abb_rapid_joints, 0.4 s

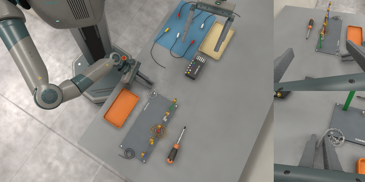R joints 69 -11 -119 108 4 -65 -89, 387 321 837, 43 70 -58, 85 -52 0, 17. L joints -34 55 82 133 -74 89 -3, 349 504 1161, 70 -35 -62, -38 -92 9, 128. Torso joints 738. Camera 697 192 1827, -28 5 -96, 15 99 1
T_ROB_R: MoveAbsJ [68.8,-10.8,-118.7,108.4,3.7,-65.3,-88.8], vmax, fine, tool0;
T_ROB_R: g_MoveTo 16.9;
T_ROB_L: MoveAbsJ [-34.0,54.5,82.3,133.2,-73.7,89.3,-2.7], vmax, fine, tool0;
T_ROB_L: g_MoveTo 128.0;
Set_torso [737.6];

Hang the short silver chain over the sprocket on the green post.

T_ROB_R: MoveAbsJ [68.7,-10.9,-118.7,108.3,3.6,-65.2,-88.8], vmax, fine, tool0;
T_ROB_R: g_MoveTo 0.0;
